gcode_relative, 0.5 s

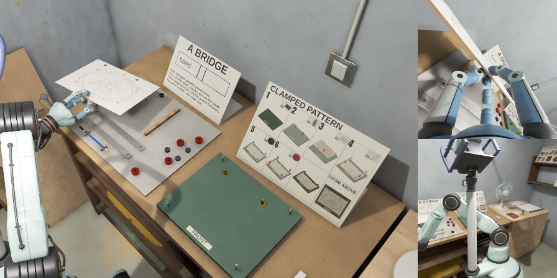R 356 543 132, 97 23 4, 18 -84 51, 0, tips 0 -7 145, 9 5 147, -5 2 145. Base. Camera 81 -527 1147, 39 50 -78, 80 -61 1

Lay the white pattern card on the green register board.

G91 G1 X0.0 Y0.0 Z0.0 A0.0 B0.0 C0.0 S29.6
M100 (base) -38.5 78.2 3.8
